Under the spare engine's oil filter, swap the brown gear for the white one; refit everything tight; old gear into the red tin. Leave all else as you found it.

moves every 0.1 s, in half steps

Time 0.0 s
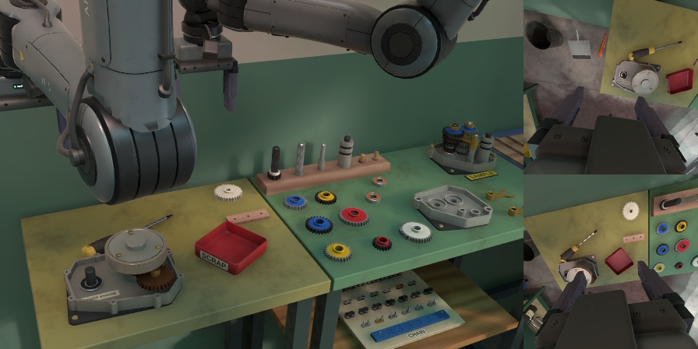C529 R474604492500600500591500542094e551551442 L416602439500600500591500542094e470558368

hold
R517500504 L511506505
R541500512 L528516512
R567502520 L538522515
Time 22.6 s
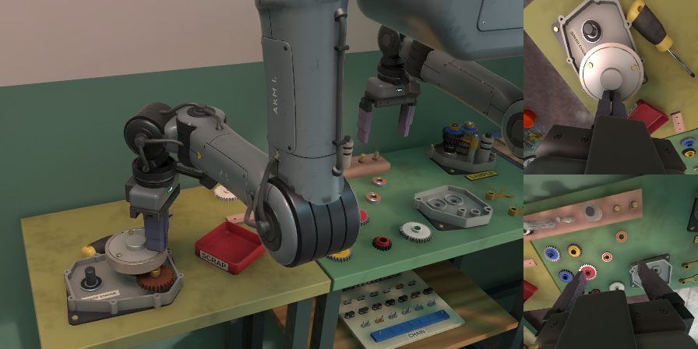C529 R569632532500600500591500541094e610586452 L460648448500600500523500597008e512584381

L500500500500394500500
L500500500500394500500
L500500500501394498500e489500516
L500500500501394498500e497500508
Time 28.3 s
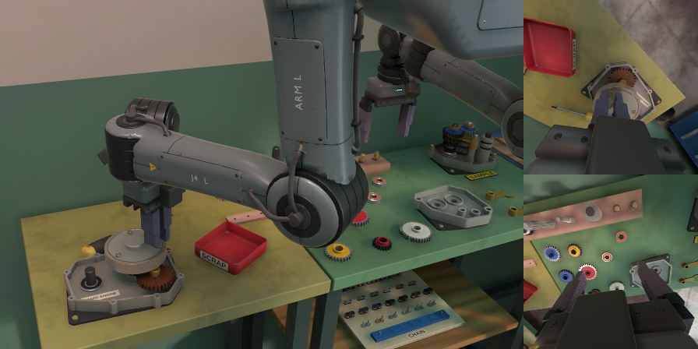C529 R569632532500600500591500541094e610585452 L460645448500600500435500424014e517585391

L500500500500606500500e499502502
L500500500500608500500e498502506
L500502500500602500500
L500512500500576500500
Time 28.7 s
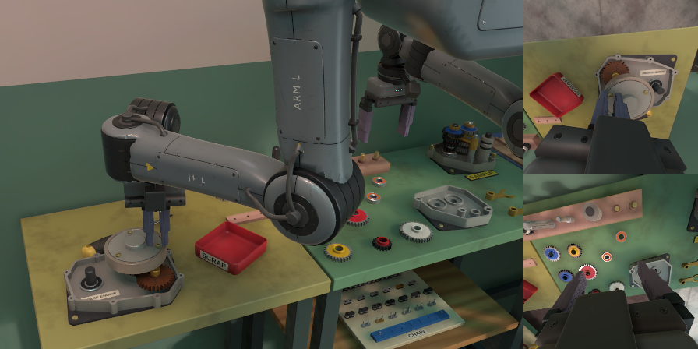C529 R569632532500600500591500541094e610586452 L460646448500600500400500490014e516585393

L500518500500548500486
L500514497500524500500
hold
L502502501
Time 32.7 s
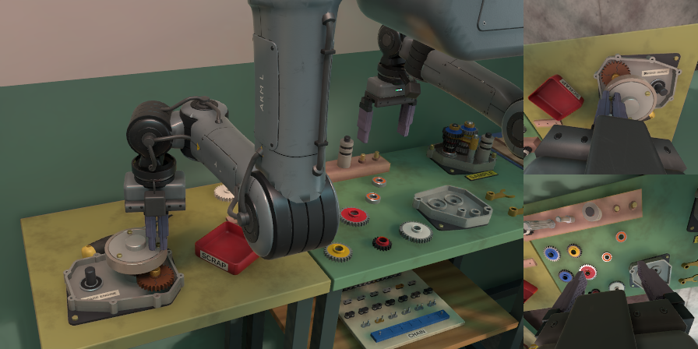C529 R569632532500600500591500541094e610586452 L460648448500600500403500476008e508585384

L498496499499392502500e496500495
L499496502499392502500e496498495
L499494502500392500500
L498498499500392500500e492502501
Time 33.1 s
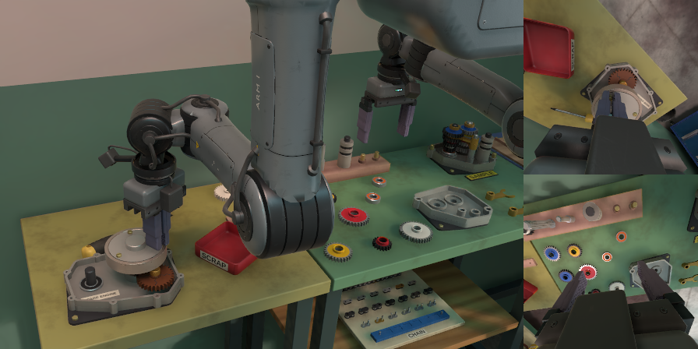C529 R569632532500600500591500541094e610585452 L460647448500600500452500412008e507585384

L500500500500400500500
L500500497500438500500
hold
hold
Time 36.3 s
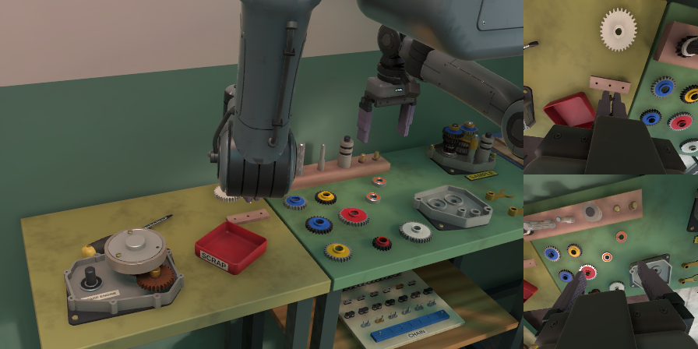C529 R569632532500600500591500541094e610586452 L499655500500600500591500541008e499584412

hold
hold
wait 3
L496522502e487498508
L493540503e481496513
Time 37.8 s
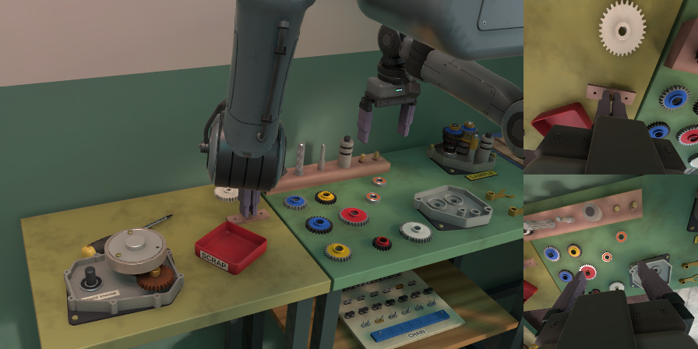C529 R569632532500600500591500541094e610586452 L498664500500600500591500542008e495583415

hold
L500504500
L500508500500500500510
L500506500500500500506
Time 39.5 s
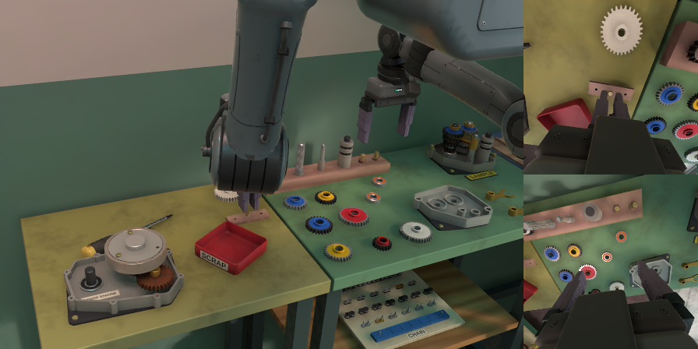C529 R569632532500600500591500541094e609586452 L498660500500600500591500541014e496584414

L478466482500534500500
L458464466500568500500
L444470454500588500500
L441476449498598499500
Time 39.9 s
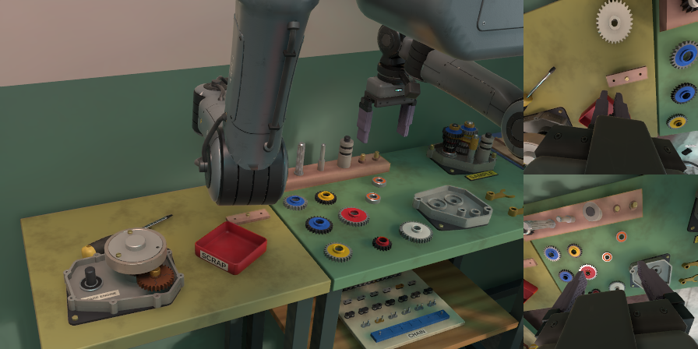C529 R569632532500600500591500541094e609586452 L488653492500600501599500490014e496585408

L439478448498602499500
L438480449500604500500
L438482449500604500500
L438484449499602502500e519502494
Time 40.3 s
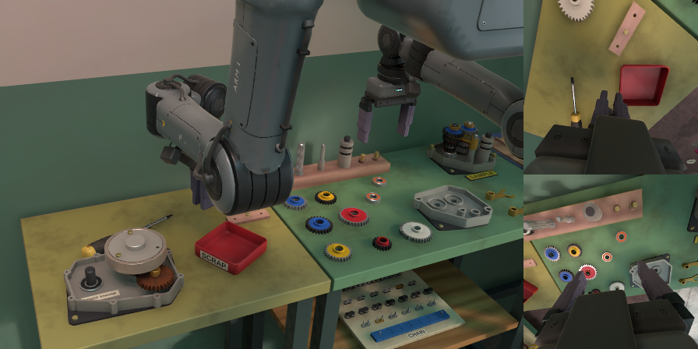C529 R569632532500600500591500541094e609586452 L474648481500600501563501422014e496585405

L440486450499600502500e530502492
L444488448498600499500e534500497
L444488451500598500500e529500501
L443488453499596502500e523500502
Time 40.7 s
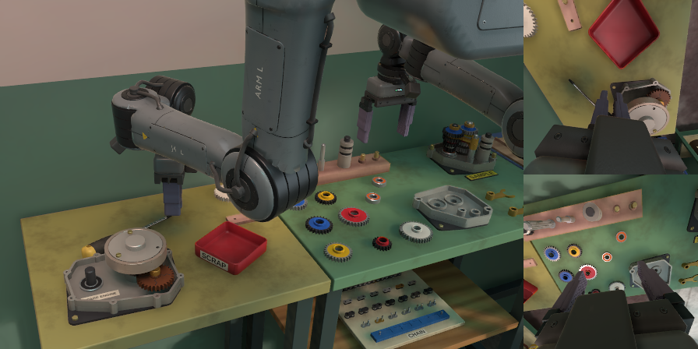C529 R569632532500600500591500541094e610585452 L462645470501600501493501400014e503585404

L443488453499596502500e519500504
L444488454500594500500e514498505
L446492455502590501500e506500502
L449498457499584502500e498502496
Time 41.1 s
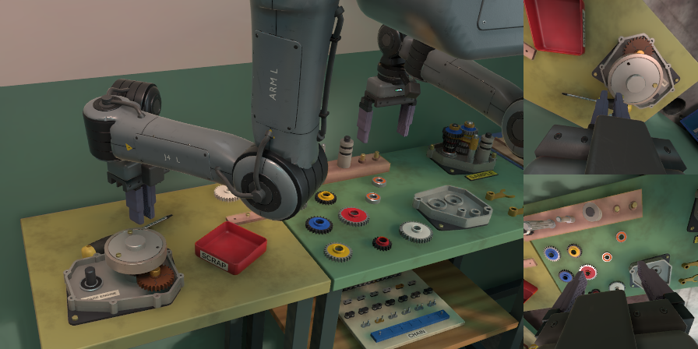C529 R569632532500600500591500541094e610585452 L451643461501600501437501422014e507585405

L463500469499562502500e496502492
L482500487500530500500e497500490
hold
hold
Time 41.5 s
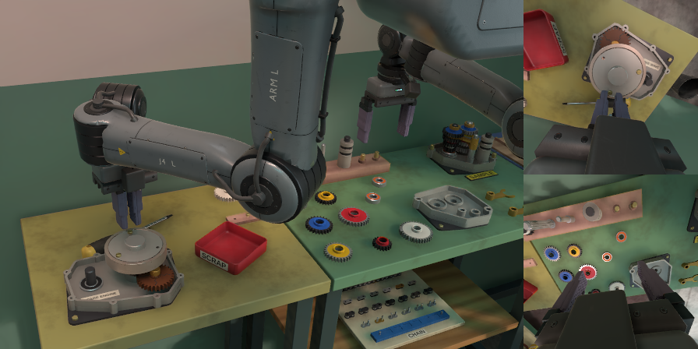C529 R569632532500600500591500541094e610585452 L446643457501600500418501443014e506585404

hold
hold
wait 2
L500508500500546500500
L502516501502586501500e479502485
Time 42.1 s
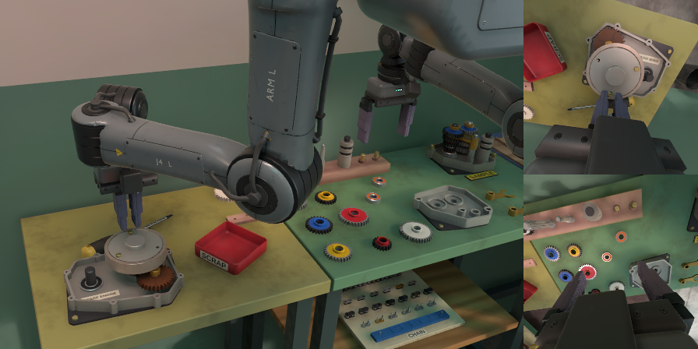C529 R569632532500600500591500541094e610585452 L446645457500600500407500464014e505585404

L500518500502578501500e473502476
L501520498500554500500e471502479
L499514502500528500500
L500510500500508500486
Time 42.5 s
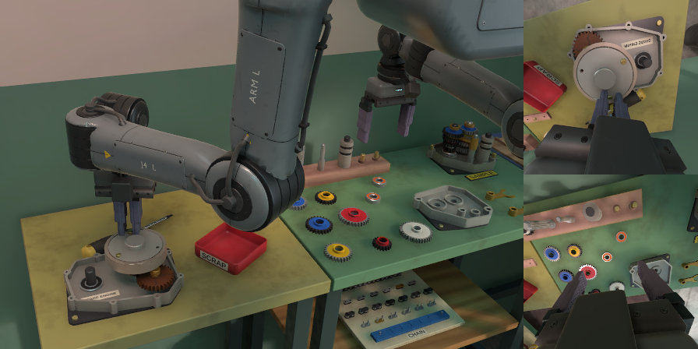C529 R569632532500600500591500541094e610586452 L446648457500600500400500498014e499586399

hold
hold
hold
hold
hold
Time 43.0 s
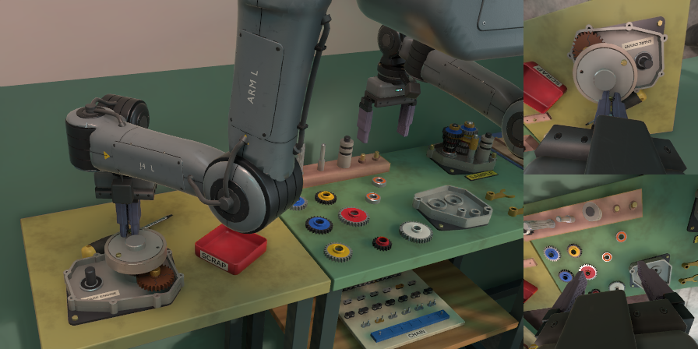C529 R569632532500600500591500541094e610586452 L446649457500600500400500497008e498586398

L499500502500492500500
L499500502500454500500
L502498501500412500500
L502498501500392500500
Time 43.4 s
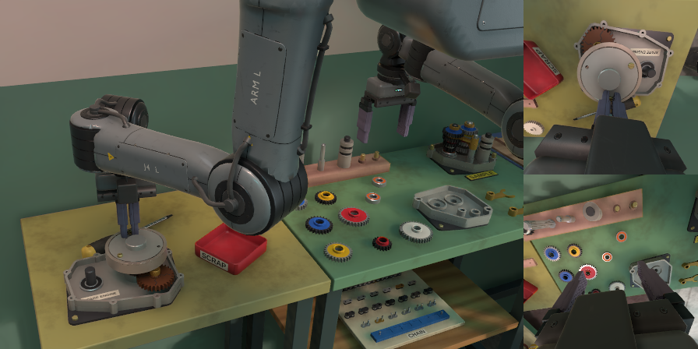C529 R569632532500600500591500541094e609586452 L446649457500600500407500464008e500586397

L500500503500390500500
L499500502500390500500
L499498502502390501500
L502498501502390501500
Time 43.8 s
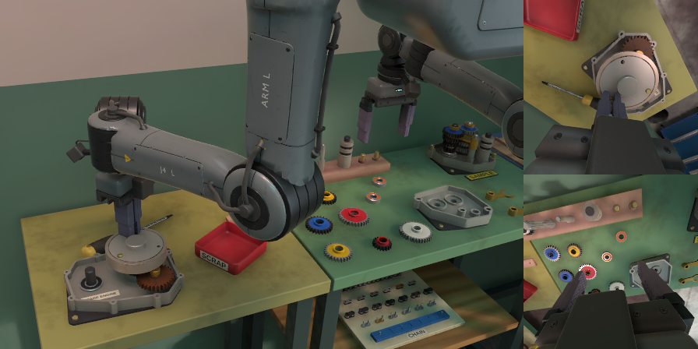C529 R569632532500600500591500541094e610586452 L446649457500600500465500406008e505586394

L500500500500390500500
L500500500500392500500
L500500500500392500500
L500500500500390500500
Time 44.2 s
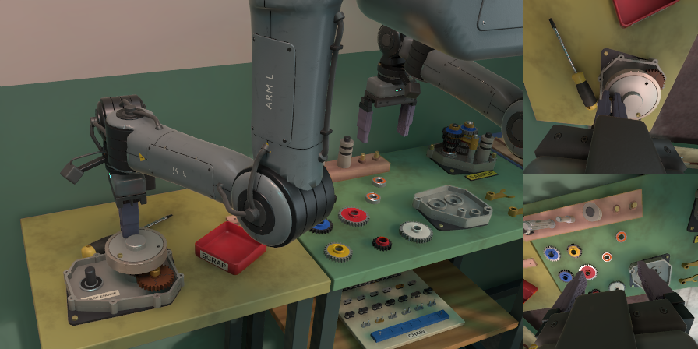C529 R569632532500600500591500541094e610586452 L446649457500600501537501407008e507586392

L500500500498390499500
L500500500498392499500
L500498500500392500500
L501498498500390500500
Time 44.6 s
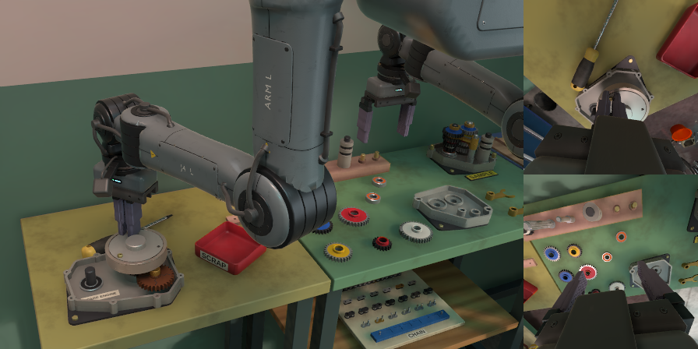C529 R569632532500600500591500541094e610586452 L446649457500600501597500475008e508586391

L501500498500390500500
L500500500498392499500
L500500500498390499500
L500500500500390500500
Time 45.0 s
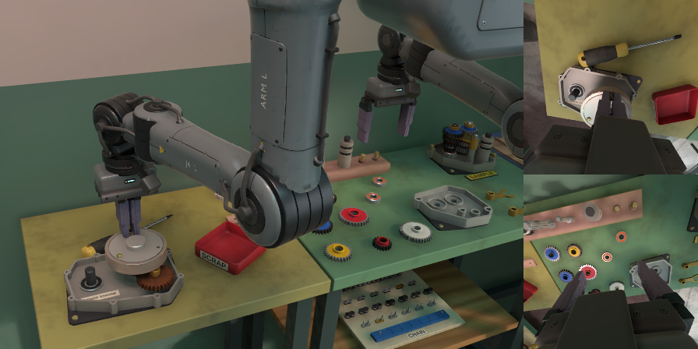C529 R569632532500600500591500541094e610586452 L446649457500600500583500555008e506586391

L500500500500390500500
L500500500500390500500e484500516
L500500500500390500500
L502500501500392500500
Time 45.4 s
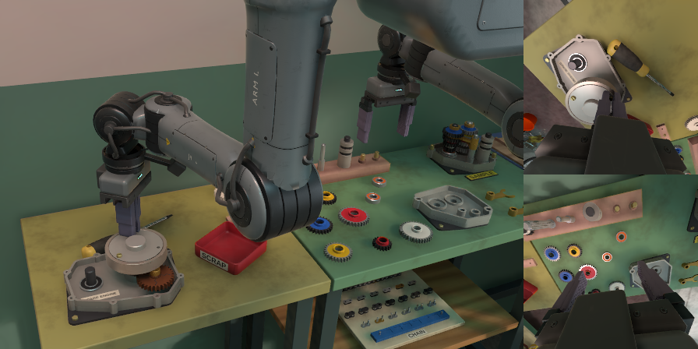C529 R569632532500600500591500541094e610586452 L446648457500600500515500599008e504586394

L500500500500392500500
L500498500500390500500
L500498500500390500500
L499500502500390500500e494500508
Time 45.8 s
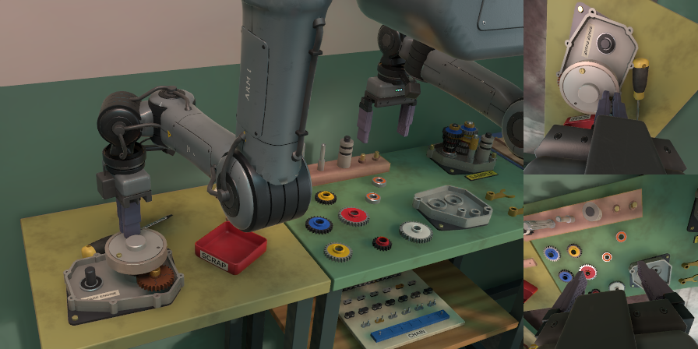C529 R569632532500600500591500541094e610586452 L446648457500600500436500577008e501586399

L499500502500390500500e497500500
L498498499500392500500e500500500
L502500501500390500500e501500498
L502500501500390500500e500500497
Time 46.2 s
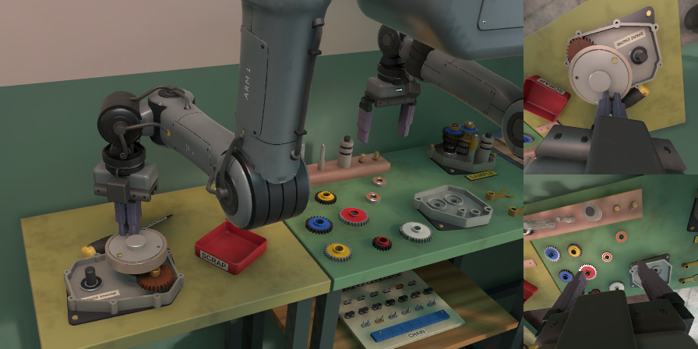C529 R569632532500600500591500541094e610586452 L446648457500600500400500505008e501586399

L500498500500390500500e500500500
L500498500500390500500e502500501
L499500502500398500510e498500499
L499500502500436500507
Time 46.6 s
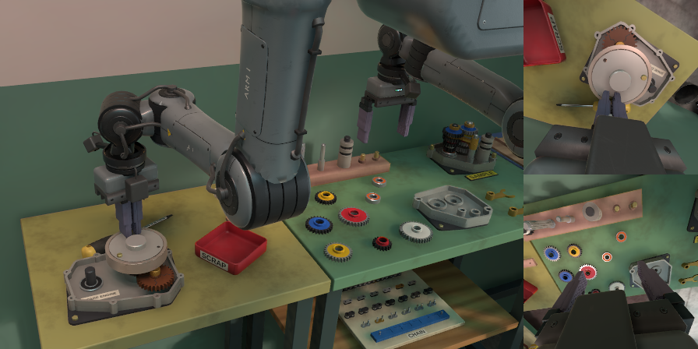C529 R569632532500600500591500541094e610585452 L446648457500600500428500431008e501586399

hold
L500500500500496500500
L500500500
hold
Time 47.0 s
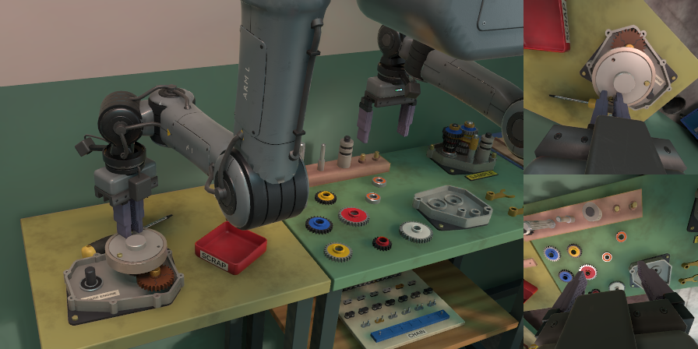C529 R569632532500600500591500541094e610586452 L446648457500600500436500424015e500586399

hold
hold
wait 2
L500488500500540500500
L500478500500580500500
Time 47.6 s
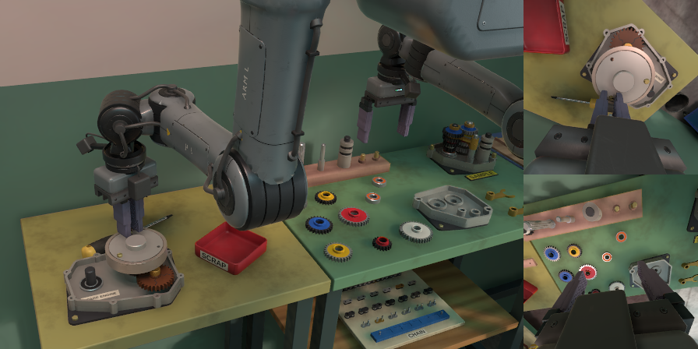C529 R569632532500600500591500541094e610586452 L446647458500600500427500432015e499586397

L498484496500598500500
L501494498500604500500
L502500501500606500500
L500500500500606500500
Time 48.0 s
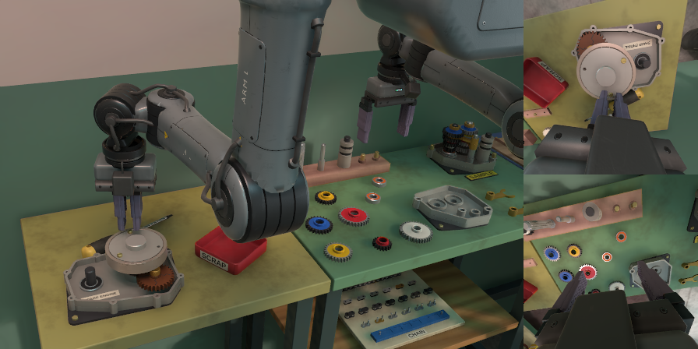C529 R569632532500600500591500541094e609586452 L446645457500600500400500503015e500586392

L500500500501606498500
L500500500501606498500
L500500500502606501500
L500500500502606501500
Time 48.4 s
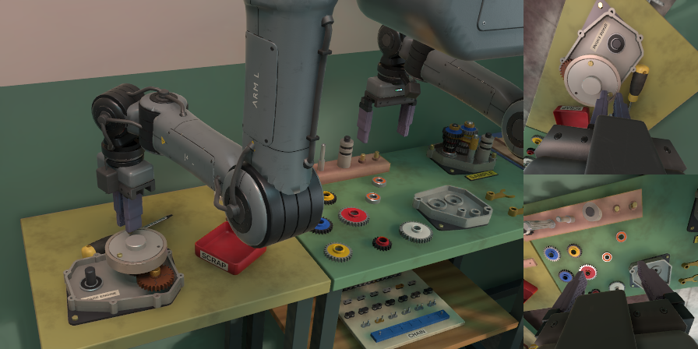C529 R569632532500600500591500541094e610586452 L446645457500600500434500575015e504586390

L500502500500606500500
L499500502500606500500
L500500500500606500500
L500500500500608500500
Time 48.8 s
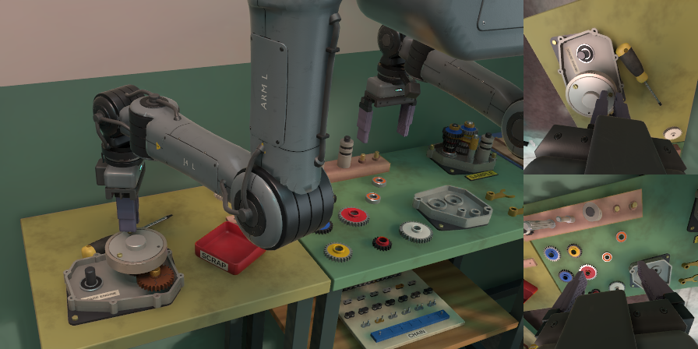C529 R569632532500600500591500541094e610586452 L446645457500600500509500600015e507586390

L500500500500608500500
L500498500500606500500
L500500500500606500500
L500500500500608500500
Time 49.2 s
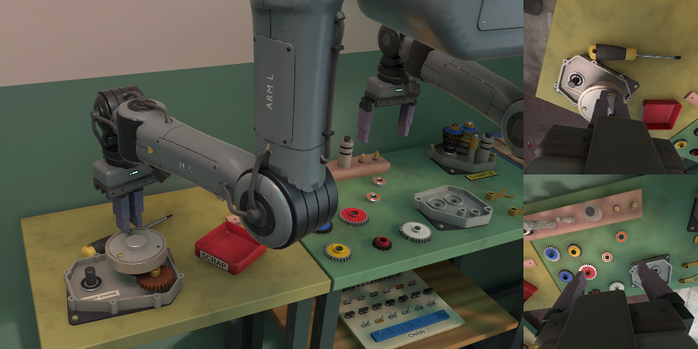C529 R569632532500600500591500541094e610586452 L446645457500600500579500561015e508586391

L500500500500606500500
L500500500500606500500
L500500500500608500500
L500500500500608500500e492500526
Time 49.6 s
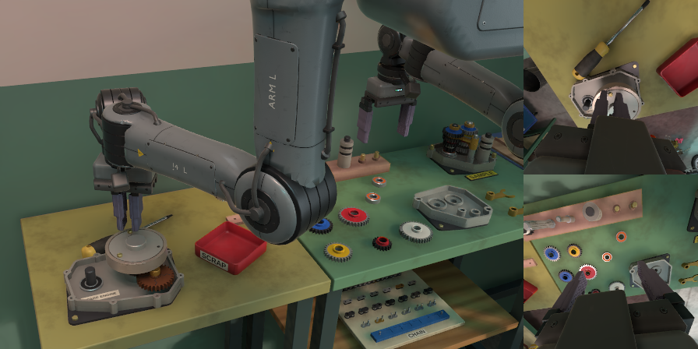C529 R569632532500600500591500541094e610586452 L446645457500600500600500495015e508586394

L500500500500606500500
L500500500500606500500
L502500501498608499500
L502500501498608499500
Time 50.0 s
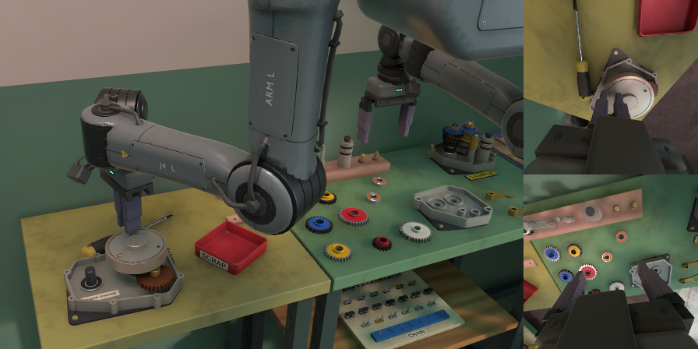C529 R569632532500600500591500541094e610586452 L446645457500600500556500417015e505586399

L500500500500606500500e492500514
L500500500500606500500e496500502
L501500498500608500500e500500500
L500500500500606500500e500500500
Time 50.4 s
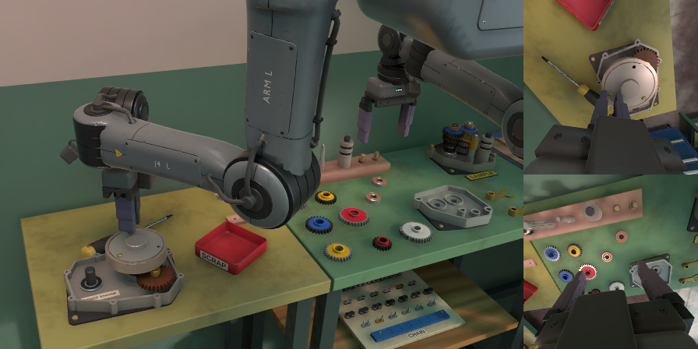C529 R569632532500600500591500541094e610585452 L446645457500600500478500402015e504586401

L500500500500606500500e500500500
L500500500500608500500e500500500
L500500500500608500500e498500503
L500502500500604500500e496500502
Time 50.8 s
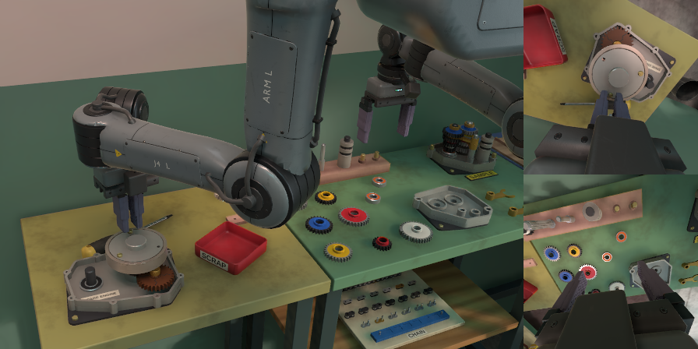C529 R569632532500600500591500541094e610586452 L446645457500600500414500449015e504586402

L500512500500586500500
L500522500500562500486
L498516499500534500500
hold
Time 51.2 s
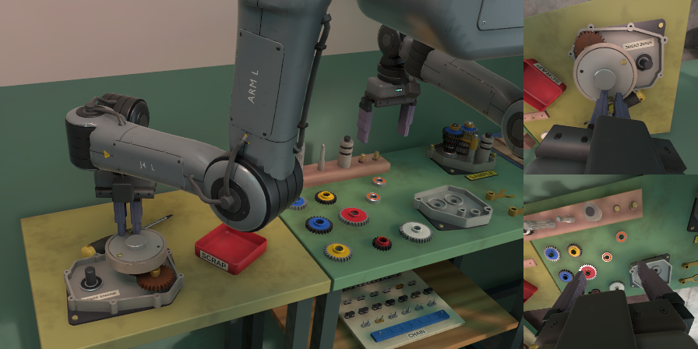C529 R569632532500600500591500541094e610586452 L446648457500600500400500495012e498586399

hold
hold
hold
L500500500500492500500
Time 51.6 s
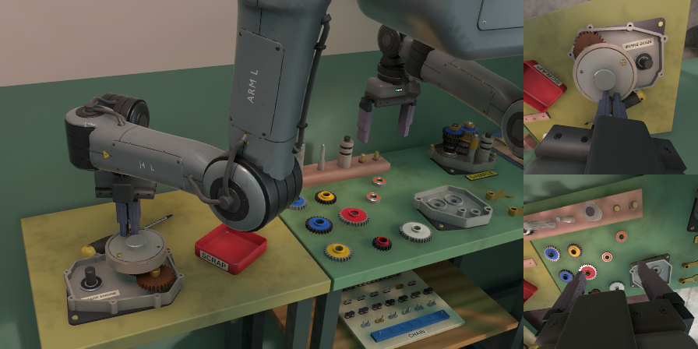C529 R569632532500600500591500541094e610586452 L446648457500600500400500496008e498586399

L500500500500454500500
L499500502500412500500
L500500500500394500500
L500500500500390500500
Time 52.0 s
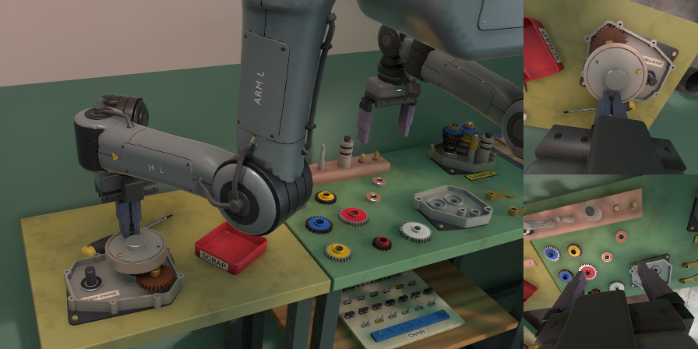C529 R569632532500600500591500541094e610586452 L446648457500600500417500444008e502586397

L500500500500390500500
L499500502500390500500
L500500500500392500500
L502500501502392501500
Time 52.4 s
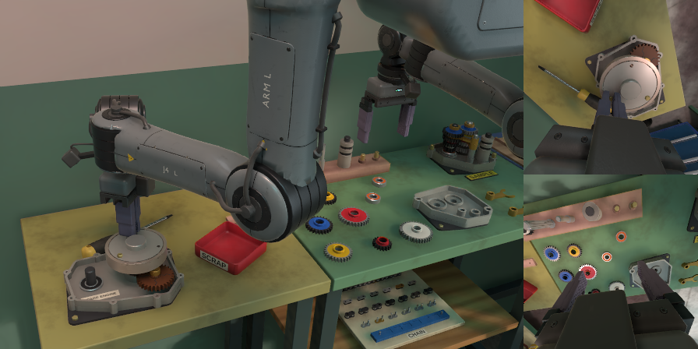C529 R569632532500600500591500541094e610586452 L446648457500600500487500401008e505586394

L502500501500390500500
L500500500500392500500
L500500500500392500500
L500500500500390500500
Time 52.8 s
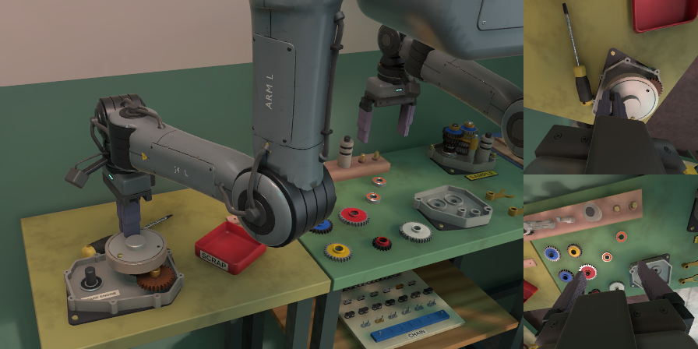C529 R569632532500600500591500541094e610586452 L446648457500600500564500424008e507586392

L500500500500390500500
L500500500500392500500
L500500500500392500500
L501500498498392499500
